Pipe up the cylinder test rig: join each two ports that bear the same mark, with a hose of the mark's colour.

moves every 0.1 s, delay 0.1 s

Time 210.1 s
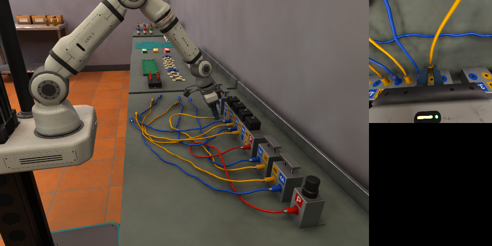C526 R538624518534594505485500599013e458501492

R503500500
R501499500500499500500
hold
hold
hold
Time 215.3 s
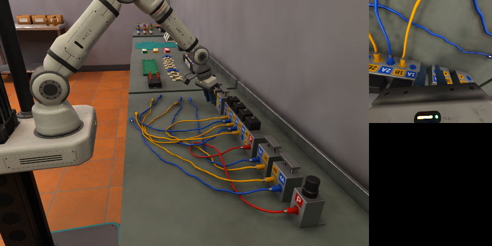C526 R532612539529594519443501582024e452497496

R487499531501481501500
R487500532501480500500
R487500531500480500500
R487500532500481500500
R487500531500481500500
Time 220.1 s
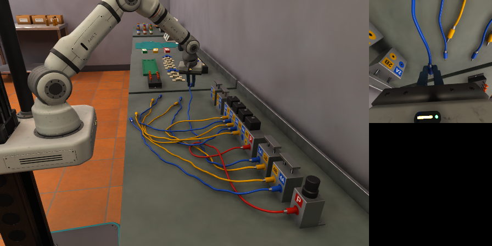C526 R511608586506594534402500520013e448505515

R504476472499520500500
R505480469499520500500
R505485467500520500500
R505489465500520500500
R505494464499520500500
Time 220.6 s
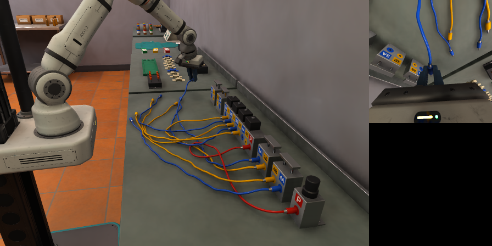C526 R513597570518594529415499553013e441494506

R505497463499520500500
R506499463500520499500
R506500462500520499500
R506502463499520500500
R506504463499520500500
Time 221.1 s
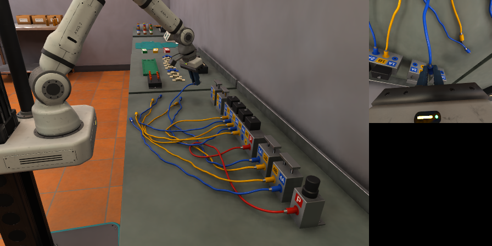C526 R516596551528594521440500580013e437488498

R506507464499520500500
R507509464500520500500
R508513467500520500500
R509518469499520500500
R512527475499516500500
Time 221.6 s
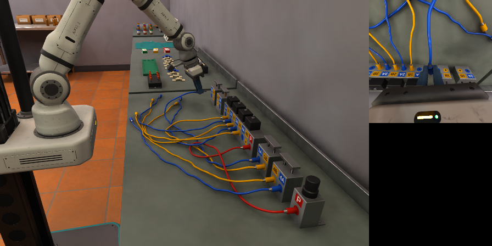C526 R520601533533594510471500596013e438487493

R516539480500510500500
R521542487500505500500
R525537494
R526527500
R523519502
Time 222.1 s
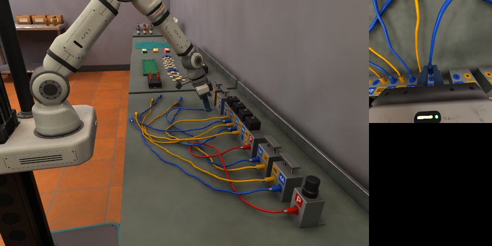C526 R530619526533594505485500599013e451496495

R519511502
R514505502
R509502502
R504500501
hold
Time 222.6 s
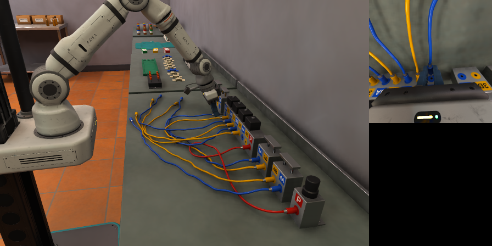C526 R538624527534594505484500599013e458504497

hold
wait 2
R502500500
R505500500
R509500501
R511500502
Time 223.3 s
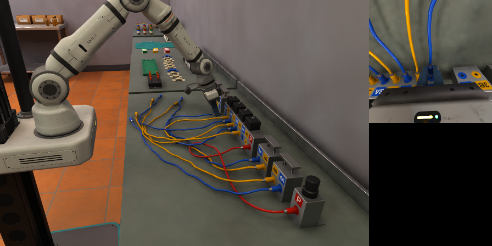C526 R539624527534594505484500599013e459504497

R512499502
R511500502
R513499502
R516500502
R517500503
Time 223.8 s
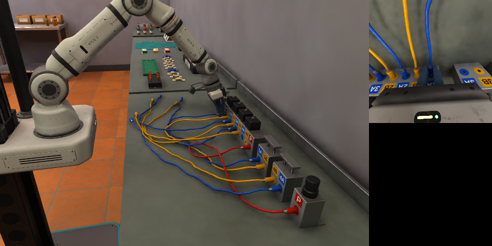C526 R544624528532594505484500599013e461507497

R520500503
R520500503
R517500503
hold
hold
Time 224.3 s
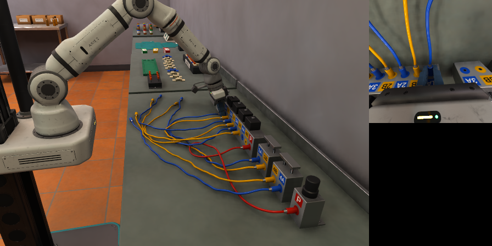C526 R545624528530595504484501599013e463509497

R511500502
R505500501
R500500500
R497499499
R496499499
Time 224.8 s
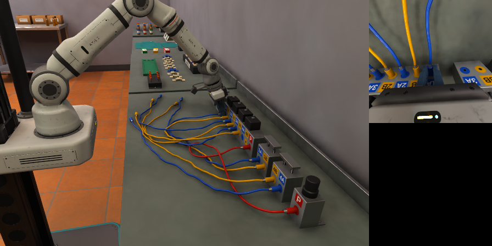C526 R545624528533594505484500599013e462508497

hold
hold
R499499500500500500500
hold
hold
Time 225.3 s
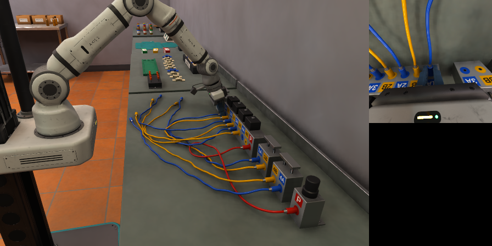C526 R545624528534594505484500599013e461507497

hold
R500500500
hold
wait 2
R500500500500500500511
hold
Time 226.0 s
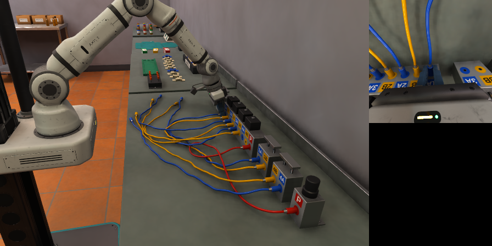C526 R545624528534594505484500599013e462507497

hold
hold
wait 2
R498498500
R494491499
R489483499500499500500
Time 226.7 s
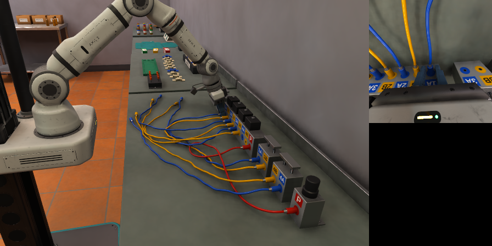C526 R545624528534594505484500599024e461507497

R484477504500497500500
R480476511500493500500
R478481520500488500500
R477488527500484501500
R478495532500482501500
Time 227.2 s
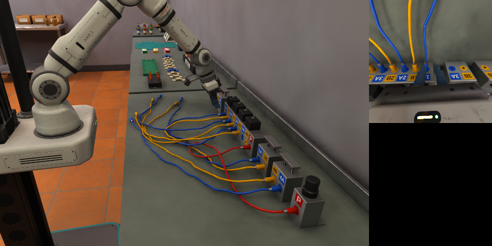C526 R537614532534594509475500597024e453499496

R479498535500481500500
R478499535500481500500
R478499534500481500500
R479500534501481501500
R479500535501481501500
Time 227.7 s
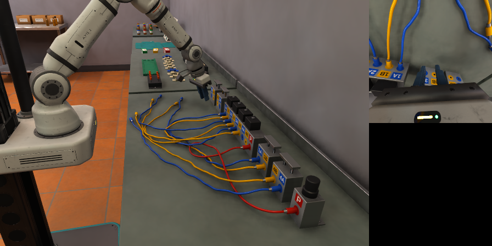C526 R525613549529594518445501583024e448497502

R479500535500481500500
R478500535500481500500
R478500534501481500500
R479500534501481500500
R479500535500481500500
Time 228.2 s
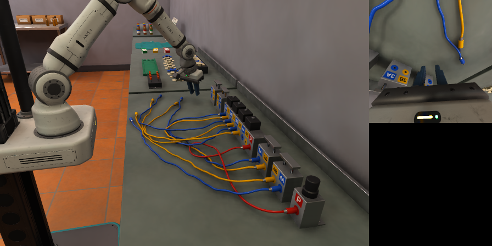C526 R514613567521594527420500560024e445498508

R479501535500481501500
R480503533500482501500
R481505530501483500500
R483508526501485500500
R486511521500487500500
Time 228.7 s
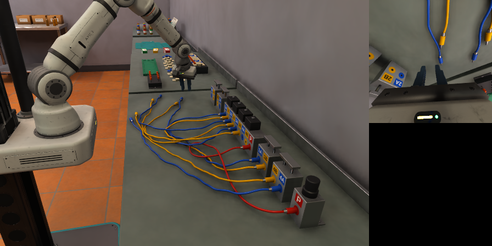C526 R504614585511594532405500531024e444502516

R490512516500490500500
R493513512500493500500
R495511508
R497509505
hold
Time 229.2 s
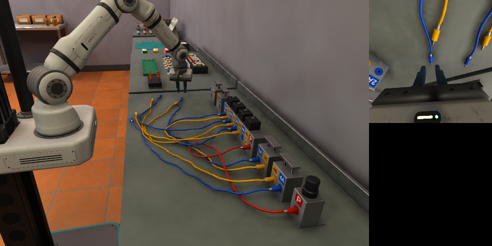C526 R498620593505594533401500515024e445507521

hold
hold
hold
R499500500500499500500
hold
hold
